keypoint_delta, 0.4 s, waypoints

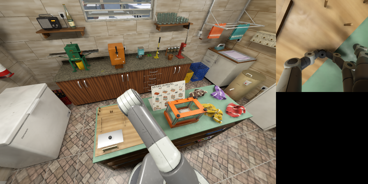R -20 902 536, 1 100 2, 66 -2 75, 19, tips 0 -21 175, 30 99 175, 0 21 178, -30 101 173. Base. Camera 936, 0 72 70, 100 0 0

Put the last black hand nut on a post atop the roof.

R505485500511500511490501490t500510496i500495502m500483494r500495503 B500500500
